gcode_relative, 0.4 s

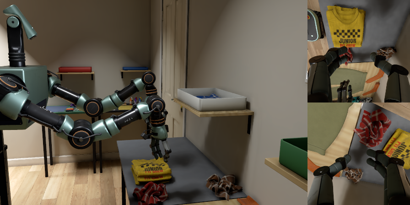R 667 -136 974, 13 5 -99, -46 89 -2, 34, tips 0 -26 146, 12 25 146, -12 25 147. L 673 122 1056, 17 -7 -98, 98 11 16, 50, tips 0 34 145, 12 -33 147, -12 -33 146. Base. Camera 515 -1234 1413, 10 98 -18, 99 -10 1

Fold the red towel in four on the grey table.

T1 G91 G1 X-2.5 Y-2.4 Z-23.3 A1.5 B1.8 C-15.8 S33.9
